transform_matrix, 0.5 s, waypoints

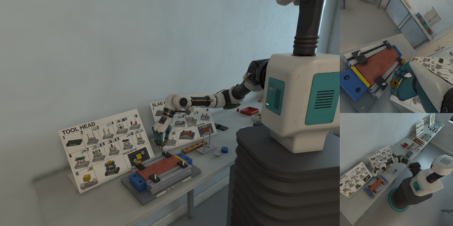R 411 -369 135, 4 -10 -99, 70 71 -5, 20, tips 16 29 124, 24 64 125, 6 64 125, -10 43 55, -22 42 51. Base. Camera 489 625 664, -11 -93 -35, -99 13 -4
matrix: -0.710 0.704 0.041 0.411 0.697 0.709 -0.103 -0.369 -0.101 -0.045 -0.994 0.135; gripper: 0.020; thumb: 0.016 0.029 0.124; index: 0.024 0.064 0.125; middle: 0.006 0.064 0.125; ring: -0.010 0.043 0.055; little: -0.022 0.042 0.051
base: 0.000 0.000 0.000

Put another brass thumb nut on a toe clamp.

matrix: -0.708 0.705 0.047 0.401 0.697 0.708 -0.111 -0.363 -0.111 -0.045 -0.993 0.117; gripper: 0.005; thumb: 0.017 0.042 0.121; index: 0.023 0.059 0.123; middle: 0.005 0.056 0.122; ring: -0.010 0.043 0.056
